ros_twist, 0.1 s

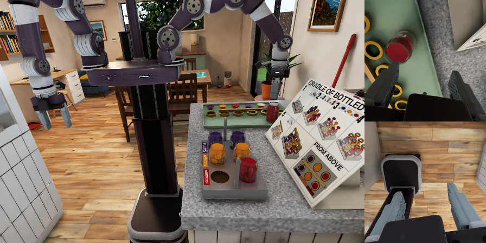R 357 -236 174, -1 0 -100, 19 -98 0, 67. L 85 666 178, 0 0 -100, 90 -44 0, 78. Base. Camera 1000 312 480, -90 -9 -43, -7 100 -6

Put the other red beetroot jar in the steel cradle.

right_twist: {linear: {x: 0.000, y: 0.000, z: 0.000}, angular: {x: 0.00, y: 0.00, z: 0.00}}
right_gripper: {position: 0.067}
left_twist: {linear: {x: -0.143, y: 0.074, z: -0.051}, angular: {x: 0.00, y: 0.00, z: -0.20}}
left_gripper: {position: 0.078}
cmd_vel: {linear: {x: 0.000, y: 0.000}, angular: {z: 0.00}}
